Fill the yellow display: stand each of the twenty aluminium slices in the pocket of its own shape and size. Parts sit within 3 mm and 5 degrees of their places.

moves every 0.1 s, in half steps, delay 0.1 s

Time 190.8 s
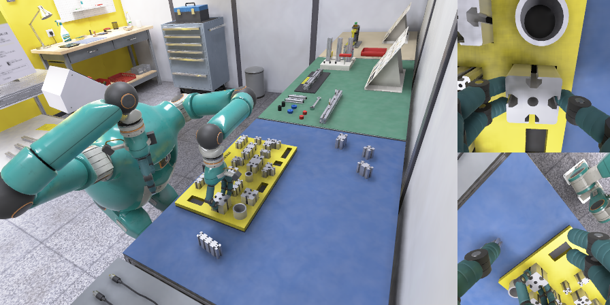C533 R435611395500600500464500593067t500457646i512541647m488541647e381581351 L478651410500600500448500414045t500530645i512469646m488469646e506597480

L500510500
L500510500
hold
L500500500
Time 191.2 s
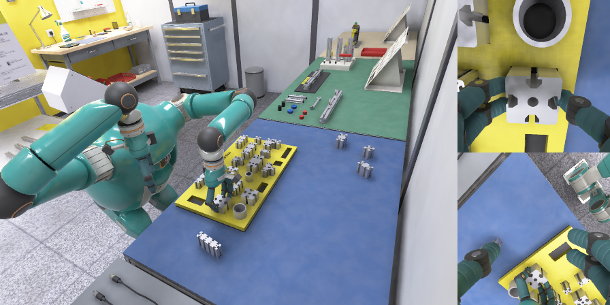C533 R435611395500600500464500593067t500457646i512541647m488541647e381581351 L478652410500600500448500414045t500530645i512469646m488469646e506598480

hold
L500500500
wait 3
Lt500485496i500512497
Lt500493499i500506499m500506499
L500498500t500501500i500499500m500499500
Lt500502500i500498500m500498500
L500496500500500498500t500502500i500497500m500497500
L500488500t500503500i500496500m500496500
L500478500t500503500i500497500
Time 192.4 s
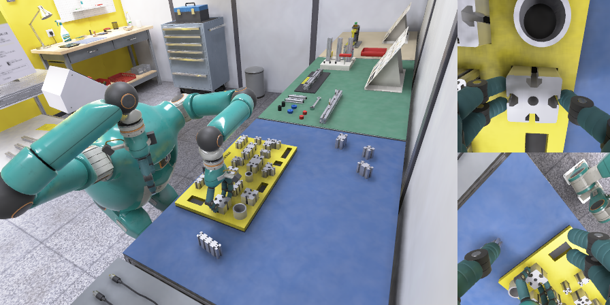C533 R435611395500600500464500593067t500457646i512541647m488541647e381581351 L478652410500600500448500414050t500533646i512466646m488466646e506598480

L500460500t500503500m500498500
L500442500t500503500
L500430500t500502500
L500430500
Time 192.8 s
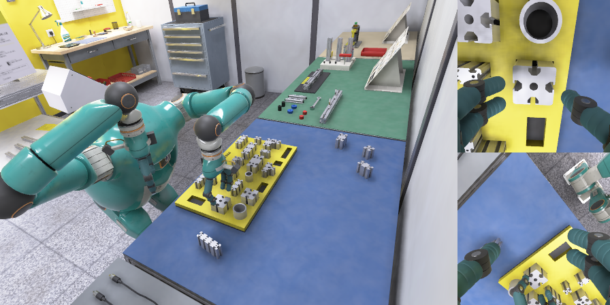C533 R435611395500600500464500593067t500457646i512541647m488541647e382581351 L478642410500600500448500414056t500537646i512464646m488464646e505593480

L500444500
L500462498
L500482500
hold
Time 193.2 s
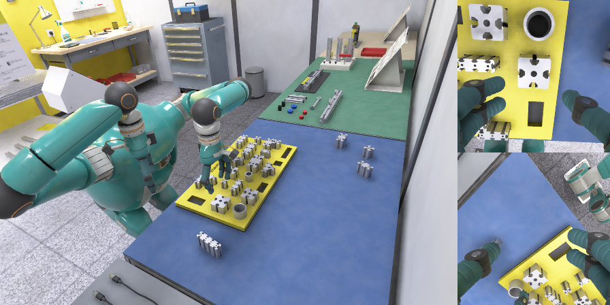C533 R435611395500600500464500593067t500457646i512541647m488541647e382581351 L478631410500600500448500414057t500537645i512464646m488464646e502587480

hold
hold
B500501497
B501505489
L500500500500500502500 B503511477
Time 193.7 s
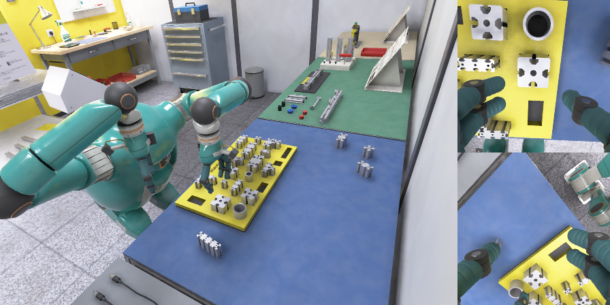C533 R435611395500600500465500594067t500457646i512541647m488541647e381581351 L478631410500600500448500415057t500537645i512464646m488464646e502587480

B504518464
B506523454
B507527445
B508530437
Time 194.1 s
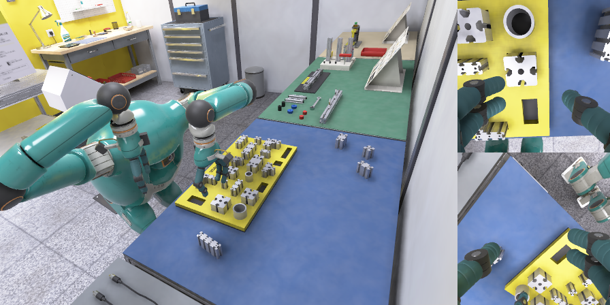C533 R430611396500600500476500597067t500457646i512541647m488541647e373581357 L475631406500600500438500421057t500537645i512464646m488464646e506588473

B509533431
B509534428
B510535427
B510534429
